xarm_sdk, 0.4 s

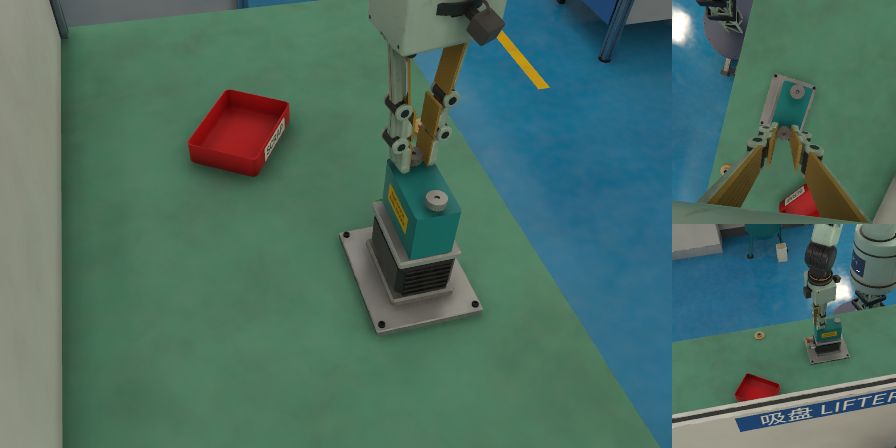R 592 402 201, 0 0 -100, 9 100 0, 24. Base. Camera 102 818 732, 58 -36 -73, -50 -87 3
arm.set_servo_cartesian([592.1, 402.5, 200.9, -179.9, -0.1, 175.0])
arm.set_gripper_position(116)
base.move(0.0, 0.0, 0.0)

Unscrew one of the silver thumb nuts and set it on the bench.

arm.set_servo_cartesian([593.1, 403.0, 200.6, -179.9, -0.2, 211.9])
arm.set_gripper_position(89)
base.move(-0.2, 0.0, 0.0)
